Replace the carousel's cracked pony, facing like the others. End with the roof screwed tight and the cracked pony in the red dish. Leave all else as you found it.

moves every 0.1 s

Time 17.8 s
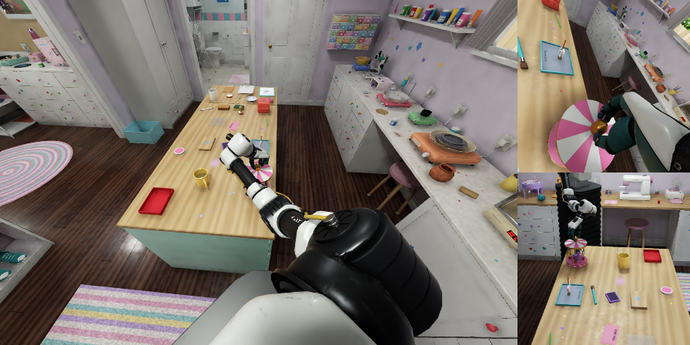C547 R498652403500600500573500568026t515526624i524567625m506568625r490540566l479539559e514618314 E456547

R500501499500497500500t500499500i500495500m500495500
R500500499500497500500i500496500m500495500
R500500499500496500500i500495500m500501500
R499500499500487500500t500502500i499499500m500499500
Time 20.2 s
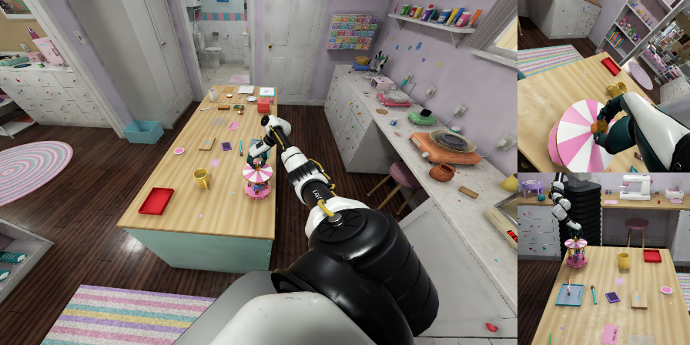C547 R498653403500600500401500484019t516529624i524562625m506563625r490542556l478542551e535599332 E456547

Rt498514496i499493498m500493497r500501499
R499499500500501500500t499507498i500497499m500497499
R499499500500502500500t501500500i500501500m500501500r500499500
R499500499500504500500t500498500i500503500m500502500r500499500
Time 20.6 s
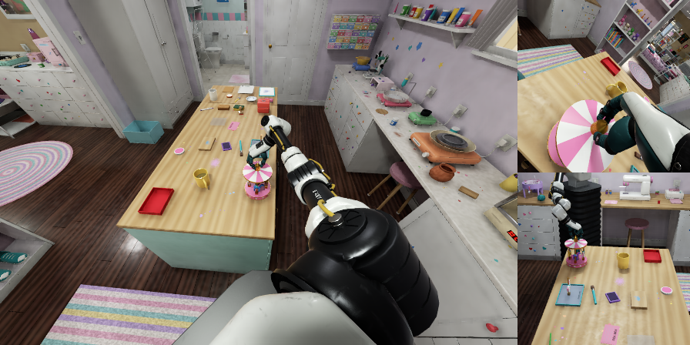C547 R498652403500600500401500485021t516527624i524562625m506563625r490543556l478542551e535599332 E456547

R499500499500507500500t500496500i500504500m500504500
R500500500500517499500i500504500m500504500
R501500500500531499500t500498500
R501501498500540500500i500503500m500503500r500500502l500499501
